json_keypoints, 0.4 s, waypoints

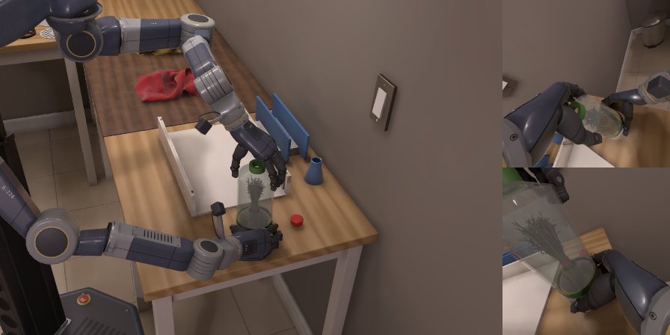R 565 173 40, -36 79 -49, 91 41 0, 90, tips 15 -4 125, 21 103 125, 4 101 125, -13 98 122, -27 96 107. L 561 176 197, 0 1 -100, -100 2 1, 85, tips 16 1 124, 21 -97 125, 3 -100 125, -13 -96 122, -28 -93 108. Base. Camera 888 -700 939, -29 74 -61, 92 39 4
{"right": {"points": [607.9, 78.2, 98.9, 514.8, 150.9, 39.7, 615.7, 196.0, 39.5], "thumb": [14.9, -3.7, 124.9], "index": [20.6, 102.7, 125.2], "middle": [4.2, 100.8, 125.4], "ring": [-12.7, 97.9, 122.0], "little": [-27.2, 95.8, 106.6]}, "left": {"points": [561.2, 174.0, 316.8, 508.2, 176.9, 197.1, 613.0, 174.3, 196.5], "thumb": [16.4, 1.3, 124.3], "index": [20.6, -97.3, 125.2], "middle": [3.5, -99.7, 125.1], "ring": [-12.8, -96.1, 121.6], "little": [-28.2, -93.1, 107.5]}, "base": [0.0, 0.0, 0.000]}

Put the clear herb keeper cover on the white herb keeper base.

{"right": {"points": [606.9, 79.0, 99.0, 521.4, 154.9, 38.7, 609.1, 193.2, 38.5], "thumb": [15.1, 50.3, 118.9], "index": [20.5, 79.7, 129.2], "middle": [4.7, 79.7, 125.0], "ring": [-12.4, 90.6, 122.6], "little": [-28.1, 96.6, 106.2]}, "left": {"points": [555.3, 178.9, 316.8, 523.4, 207.7, 196.8, 589.4, 153.0, 196.8], "thumb": [16.0, -24.5, 123.5], "index": [20.6, -85.2, 126.5], "middle": [3.8, -91.3, 125.1], "ring": [-12.8, -93.1, 121.6], "little": [-28.2, -94.5, 107.5]}, "base": [-0.4, -0.1, 0.000]}
